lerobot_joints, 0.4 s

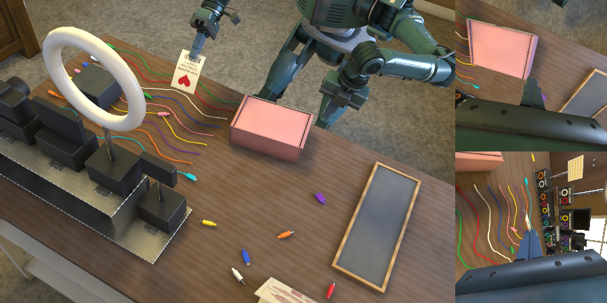R joints 92 44 -77 106 -126 67 -38, 603 -140 195, 79 20 -58, 56 14 82, 0. L joints 101 48 -79 79 -79 101 -127, 528 272 183, 8 -20 -98, -31 93 -21, 0. Torso joints 236. Base. Camera 1335 518 1007, -50 -35 -79, -63 77 6
{"right_j1.pos": 91.9, "right_j2.pos": 44.1, "right_j3.pos": -77.0, "right_j4.pos": 105.6, "right_j5.pos": -126.2, "right_j6.pos": 66.8, "right_j7.pos": -38.1, "right_grip.pos": 0, "left_j1.pos": 101.4, "left_j2.pos": 48.3, "left_j3.pos": -78.6, "left_j4.pos": 79.4, "left_j5.pos": -78.6, "left_j6.pos": 100.9, "left_j7.pos": -126.5, "left_grip.pos": 0, "t1.pos": 236.4, "forward.pos": 0.0, "left.pos": 0.0, "turn_left.pos": 0.0}

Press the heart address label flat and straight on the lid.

{"right_j1.pos": 94.1, "right_j2.pos": 28.3, "right_j3.pos": -79.6, "right_j4.pos": 105.7, "right_j5.pos": -131.6, "right_j6.pos": 75.0, "right_j7.pos": -25.6, "right_grip.pos": 1, "left_j1.pos": 101.2, "left_j2.pos": 48.4, "left_j3.pos": -78.7, "left_j4.pos": 79.6, "left_j5.pos": -78.6, "left_j6.pos": 100.7, "left_j7.pos": -126.5, "left_grip.pos": 0, "t1.pos": 237.5, "forward.pos": 0.1, "left.pos": 0.0, "turn_left.pos": 0.0}
